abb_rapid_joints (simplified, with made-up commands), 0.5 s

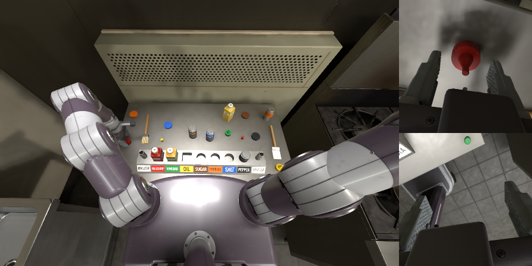R joints 69 6 29 119 0 26 -54, 164 -458 1073, 0 0 -100, -26 -97 0, 94. L joints 34 52 25 79 1 25 60, 419 425 899, 0 -1 -100, 100 7 0, 60. Torso joints 833. Base. Head 0 60. Camera 8 0 1692, 50 0 -87, 0 -100 0
T_ROB_R: MoveAbsJ [69.0,6.0,29.1,118.6,0.2,26.0,-54.0], v10, fine, tool0;
T_ROB_R: g_MoveTo 94.0;
T_ROB_L: MoveAbsJ [33.5,52.1,25.1,78.7,0.6,24.5,60.1], v10, fine, tool0;
T_ROB_L: g_MoveTo 60.2;
Set_torso [833.2];
Set_base [0.0,0.0,0.0];
Set_head [0.1,60.2];

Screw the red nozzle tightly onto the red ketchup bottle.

T_ROB_R: MoveAbsJ [69.0,6.0,29.1,118.6,0.1,26.0,-54.0], v10, fine, tool0;
T_ROB_L: MoveAbsJ [33.8,56.1,25.1,75.7,0.2,23.4,60.1], v50, fine, tool0;
T_ROB_L: g_MoveTo 6.1;
